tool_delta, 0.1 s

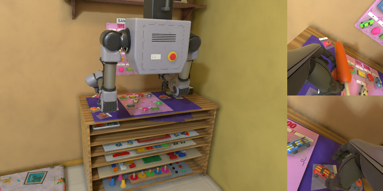R 205 553 1757, 0 100 0, -8 0 100, 53, tips 15 13 125, 24 81 125, 5 81 125, -11 40 66, -27 38 59. L -249 482 1521, 76 47 45, 63 -34 -70, 29, tips 15 -16 124, 23 -74 126, 5 -45 63, -12 -43 55, -28 -40 50. Base. Camera 1357, 1 32 95, 100 -4 0

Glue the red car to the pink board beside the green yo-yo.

R500500500500500500499t500499500i500500500m500500500r500500500l500500500 L500500500500500500485t503488498i498514497m500500500r500500500l500500500 B500500500
